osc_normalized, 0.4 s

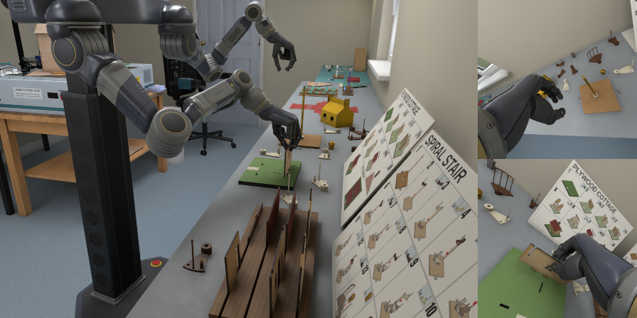R 516 128 96, 20 4 -98, 96 19 20, 0, tips 15 40 123, 23 53 125, 5 52 125, -10 40 59, -21 39 54. L 359 522 281, 2 -1 -100, -87 -49 -1, 18, tips 15 -30 125, 23 -63 125, 6 -63 125, -10 -40 66, -21 -39 60. Base. Camera 817 -878 438, -40 85 -35, 91 42 0

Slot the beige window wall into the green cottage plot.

[-0.001, 0.003, -0.037, 0.000, 0.000, 0.000, 1.00, 0.000, 0.000, 0.000, 0.000, 0.000, 0.000, 0.000, 0.000, 0.000, 0.000, 0.000, 0.000, 0.000, 0.000, 0.000, 0.000, 0.000, 0.000, 0.000, 0.000, 0.000, 0.63, 0.000, 0.000, 0.000, 0.000, 0.000, 0.000, 0.000, 0.000, 0.000, 0.000, 0.000, 0.000, 0.000, 0.000, 0.000, 0.000, 0.000, 0.000]
